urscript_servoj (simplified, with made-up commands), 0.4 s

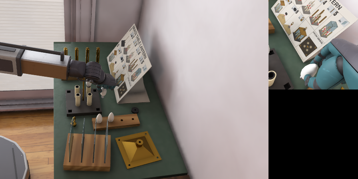R joints 23 86 164 33 -66 -49, 731 -171 962, -5 14 -99, 94 35 0, 5, tips 15 29 122, 16 68 123, 7 31 73, -8 28 66, -16 31 57. Torso joints 697. Base. Camera 348 -1104 1906, 38 63 -67, 91 -39 15
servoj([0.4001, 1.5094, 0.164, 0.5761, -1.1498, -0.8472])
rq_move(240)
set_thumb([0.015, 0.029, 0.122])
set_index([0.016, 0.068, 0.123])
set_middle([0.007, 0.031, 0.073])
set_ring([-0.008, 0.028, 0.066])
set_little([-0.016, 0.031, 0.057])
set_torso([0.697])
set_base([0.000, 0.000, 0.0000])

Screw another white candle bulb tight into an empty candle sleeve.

servoj([0.3588, 1.5103, 0.119, 0.6146, -1.2197, -0.9444])
rq_move(255)
set_thumb([0.016, 0.040, 0.119])
set_index([0.017, 0.057, 0.121])
set_middle([0.007, 0.032, 0.070])
set_ring([-0.008, 0.028, 0.064])
set_base([0.000, 0.000, 0.0001])
